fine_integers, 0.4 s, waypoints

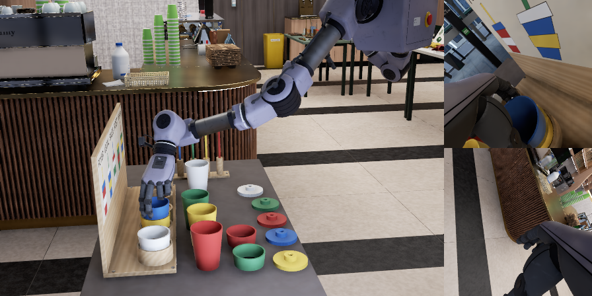R 420 -300 335, -12 -29 -95, 99 -8 -10, 96, tips 15 -12 123, 26 105 124, 5 106 125, -16 106 122, -40 102 103. L 310 766 108, 0 0 -100, 43 -90 0, 84, tips 14 3 124, 25 -95 126, 5 -96 125, -12 -42 57, -28 -39 52. Base. Camera -672 1618 670, 62 -72 -30, -76 -65 -2
42039,-29965,33483,21823,20354,-4375,9600,1501,-1203,12307,2592,10542,12444,500,10633,12532,-1610,10618,12174,-3972,10202,10319,31005,76580,10846,-30639,-6936,-20,8377,1414,326,12445,2493,-9528,12552,500,-9572,12535,-1163,-4169,5748,-2753,-3924,5225,0,0,0

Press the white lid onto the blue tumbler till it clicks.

42056,-29935,33514,21823,20355,-4374,9600,1499,-1201,12307,2591,10539,12445,500,10631,12533,-1610,10615,12175,-3972,10200,10320,31019,76572,11834,-30639,-6938,-24,9282,1517,752,12441,2557,-10046,12546,500,-10116,12527,-1150,-4031,6493,-2730,-3785,5885,10,4,-4
